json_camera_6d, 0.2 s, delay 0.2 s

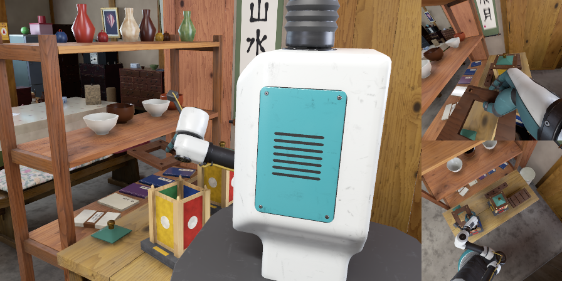R -109 21 1150, -61 50 61, 60 -20 77, 19, tips 16 22 125, 16 66 126, 7 45 63, -10 43 56, -22 42 51. Base. Camera 640, 1 -96 -27
{"arm": {"position": [-0.109, 0.021, 1.150], "rotation": [-0.511, -0.841, 0.178, 0.604, -0.204, 0.770], "gripper": 0.019, "thumb": [0.016, 0.022, 0.125], "index": [0.016, 0.066, 0.126], "middle": [0.007, 0.045, 0.063], "ring": [-0.010, 0.043, 0.056], "little": [-0.022, 0.042, 0.051]}, "base": [0.000, 0.000, 0.000]}

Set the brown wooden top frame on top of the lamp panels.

{"arm": {"position": [-0.056, 0.071, 1.125], "rotation": [-0.520, -0.789, 0.328, 0.690, -0.162, 0.705], "gripper": 0.004, "thumb": [0.019, 0.041, 0.120], "index": [0.018, 0.049, 0.121], "middle": [0.007, 0.045, 0.063], "ring": [-0.010, 0.043, 0.056], "little": [-0.021, 0.041, 0.051]}, "base": [0.000, 0.000, 0.000]}
